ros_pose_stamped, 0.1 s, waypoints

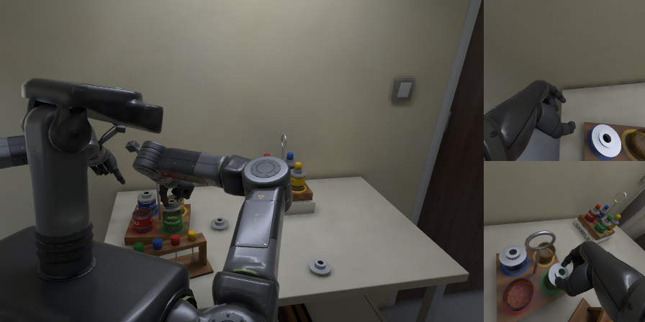R 543 142 126, 9 24 -97, 94 -35 0, 13, tips 16 28 124, 16 66 125, 7 45 62, -10 43 56, -22 42 51. L 586 352 145, 32 -28 -91, -66 -75 0, 29, tips 15 -16 124, 15 -77 126, 6 -43 74, -10 -40 66, -21 -40 59. Base. Camera -221 -315 649, 87 28 -41, 32 -95 3
right_pose: {position: {x: 0.5430, y: 0.1424, z: 0.1260}, orientation: {x: -0.814, y: -0.567, z: -0.105, w: 0.072}}
right_gripper: {position: 0.0129}
right_thumb: {thumb_x: 0.0161, thumb_y: 0.0276, thumb_z: 0.1239}
right_index: {index_x: 0.0163, index_y: 0.0659, index_z: 0.1253}
right_middle: {middle_x: 0.0065, middle_y: 0.0451, middle_z: 0.0622}
right_ring: {ring_x: -0.0103, ring_y: 0.0430, ring_z: 0.0560}
right_little: {little_x: -0.0222, little_y: 0.0422, little_z: 0.0511}
left_pose: {position: {x: 0.5859, y: 0.3522, z: 0.1452}, orientation: {x: 0.913, y: -0.346, z: 0.202, w: 0.077}}
left_gripper: {position: 0.0289}
left_thumb: {thumb_x: 0.0150, thumb_y: -0.0164, thumb_z: 0.1244}
left_index: {index_x: 0.0149, index_y: -0.0774, index_z: 0.1256}
left_middle: {middle_x: 0.0063, middle_y: -0.0432, middle_z: 0.0744}
left_ring: {ring_x: -0.0101, ring_y: -0.0403, ring_z: 0.0661}
left_little: {little_x: -0.0211, little_y: -0.0395, little_z: 0.0592}
base: {forward: 0.0000, left: 0.0000, turn_left: 0.000}

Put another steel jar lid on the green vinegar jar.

right_pose: {position: {x: 0.5450, y: 0.1455, z: 0.1237}, orientation: {x: -0.807, y: -0.576, z: -0.106, w: 0.074}}
right_gripper: {position: 0.0000}
right_thumb: {thumb_x: 0.0173, thumb_y: 0.0455, thumb_z: 0.1184}
right_index: {index_x: 0.0184, index_y: 0.0477, index_z: 0.1195}
right_middle: {middle_x: 0.0065, middle_y: 0.0452, middle_z: 0.0621}
right_ring: {ring_x: -0.0097, ring_y: 0.0418, ring_z: 0.0561}
right_little: {little_x: -0.0219, little_y: 0.0422, little_z: 0.0511}
left_pose: {position: {x: 0.5853, y: 0.3522, z: 0.1453}, orientation: {x: 0.912, y: -0.349, z: 0.202, w: 0.077}}
left_gripper: {position: 0.0294}
left_thumb: {thumb_x: 0.0150, thumb_y: -0.0171, thumb_z: 0.1244}
left_index: {index_x: 0.0149, index_y: -0.0768, index_z: 0.1255}
left_middle: {middle_x: 0.0063, middle_y: -0.0432, middle_z: 0.0746}
left_ring: {ring_x: -0.0102, ring_y: -0.0399, ring_z: 0.0656}
left_little: {little_x: -0.0214, little_y: -0.0395, little_z: 0.0585}
base: {forward: 0.0000, left: -0.0001, turn_left: 0.000}
